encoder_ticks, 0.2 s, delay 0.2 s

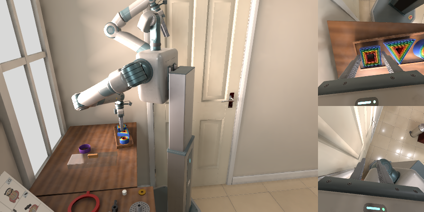R joints 114 -14 12 126 15 97 -16, 108 -315 735, -32 -26 -91, -63 77 0, 41. L joints 64 3 -105 100 -119 81 -38, 412 -94 45, 0 1 -100, -63 78 0, 77. Torso joints 917. Base. Camera -437 1117 807, 36 -85 -38, -92 -39 -2
3349,1893,2189,3478,2214,3155,1868,41,2778,2085,858,3188,696,2966,1613,77,917,0,0,2048

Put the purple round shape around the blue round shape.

3349,1893,2189,3478,2213,3155,1868,41,2791,2087,868,3206,708,2979,1623,82,917,0,0,2048
